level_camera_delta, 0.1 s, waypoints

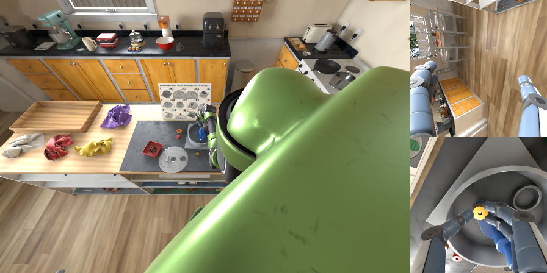R -25 851 673, -1 100 0, 69 0 -72, 15, tips 0 -16 144, 12 16 146, -12 16 146. L -545 655 -179, -82 57 9, 57 82 -6, 126, tips 0 75 145, 12 -74 147, -12 -74 147. Base. Head -54 56. Camera 922, 0 83 56, 100 0 0

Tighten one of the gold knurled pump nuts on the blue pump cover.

R499500501500497500485t500500499i500500499m500499500 L500500500 B500500500 E505500
